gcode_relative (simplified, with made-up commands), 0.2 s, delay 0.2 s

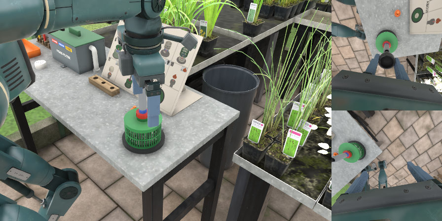R 397 -273 1077, 0 0 -100, 0 -100 0, 110. L 446 -56 1040, 0 0 -100, 100 9 0, 41. Base. Camera 275 -745 1409, 27 77 -58, 95 -32 2

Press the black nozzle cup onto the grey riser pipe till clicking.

T2 G91 G1 X0.6 Y0.3 Z-9.8 A0.0 B0.0 C0.0 S29.9
